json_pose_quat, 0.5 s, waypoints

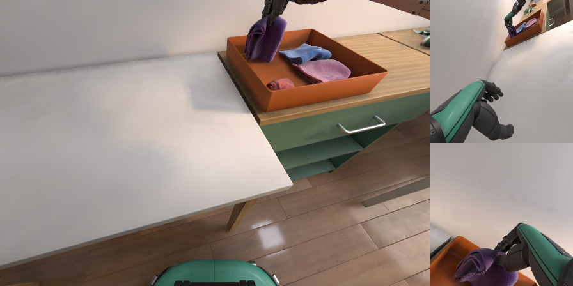R 843 -163 939, 52 12 -85, 82 19 53, 5, tips 9 32 125, 22 50 126, 3 54 129, -13 49 123, -28 49 109. L 415 470 931, 12 -9 -99, -82 55 -15, 66, tips 15 -6 124, 21 -88 125, 4 -88 125, -12 -88 121, -27 -88 110. Base. Head 0 32. Camera 245 0 1087, 59 0 -80, 0 -100 0
{"right": {"position": [0.843, -0.163, 0.939], "rotation": [0.175, 0.599, 0.751, 0.216], "gripper": 0.005, "thumb": [0.009, 0.032, 0.125], "index": [0.022, 0.050, 0.126], "middle": [0.003, 0.054, 0.129], "ring": [-0.013, 0.049, 0.123], "little": [-0.028, 0.049, 0.109]}, "left": {"position": [0.415, 0.470, 0.931], "rotation": [0.033, -0.468, 0.880, -0.068], "gripper": 0.066, "thumb": [0.015, -0.006, 0.124], "index": [0.021, -0.088, 0.125], "middle": [0.004, -0.088, 0.125], "ring": [-0.012, -0.088, 0.121], "little": [-0.027, -0.088, 0.110]}, "base": [0.000, 0.000, 0.000], "head": [-0.001, 0.559]}

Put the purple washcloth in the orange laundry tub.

{"right": {"position": [0.786, -0.177, 0.896], "rotation": [0.169, 0.601, 0.752, 0.211], "gripper": 0.000, "thumb": [0.020, 0.073, 0.106], "index": [0.019, 0.029, 0.115], "middle": [0.005, 0.037, 0.120], "ring": [-0.011, 0.043, 0.120], "little": [-0.028, 0.050, 0.109]}, "left": {"thumb": [0.015, -0.007, 0.124], "middle": [0.004, -0.087, 0.125], "little": [-0.028, -0.089, 0.110]}}
